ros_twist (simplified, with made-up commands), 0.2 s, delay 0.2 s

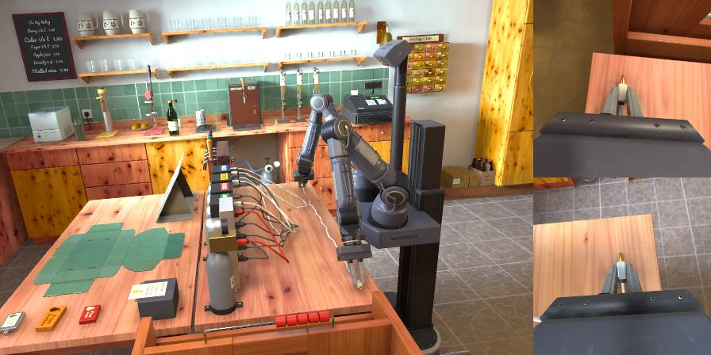R 296 -503 26, 0 -57 -82, -100 -1 0, 15. L 289 463 28, 0 57 -82, 100 0 0, 15. Base. Camera 684 1579 823, -9 -94 -33, -99 11 -5

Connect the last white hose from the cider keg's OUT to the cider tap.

right_twist: {linear: {x: 0.082, y: -0.027, z: 0.152}, angular: {x: -0.01, y: 0.07, z: 0.40}}
right_gripper: {position: 0.000}
left_twist: {linear: {x: 0.062, y: -0.083, z: 0.209}, angular: {x: -0.01, y: 0.00, z: -0.36}}
left_gripper: {position: 0.000}
cmd_vel: {linear: {x: 0.000, y: 0.000}, angular: {z: 0.00}}
